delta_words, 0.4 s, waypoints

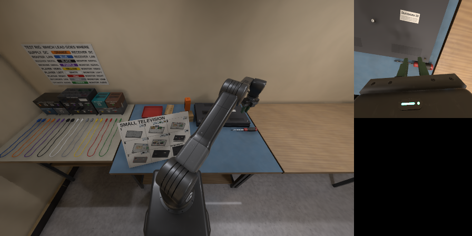R 523 615 688, 0 100 1, 97 0 24, 25. Base. Head 0 45. Camera 757, 0 71 71, 100 0 0

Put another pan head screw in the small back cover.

R left 126 up 42 away 48 tipaway 4 ccw 1 tipleft 1 B500500500
